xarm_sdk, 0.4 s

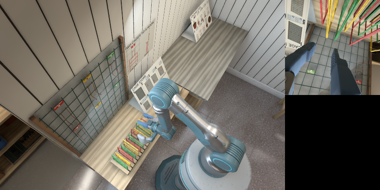R 529 -7 263, 83 0 -56, 0 100 0, 50. Base. Camera 263 392 1467, 27 -42 -87, -82 -57 2
arm.set_servo_cartesian([528.9, -6.7, 263.4, 179.7, 56.3, 179.7])
arm.set_gripper_position(471)
base.move(0.0, 0.0, 0.0)

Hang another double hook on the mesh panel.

arm.set_servo_cartesian([483.5, -102.5, 265.4, 179.6, 57.4, 179.3])
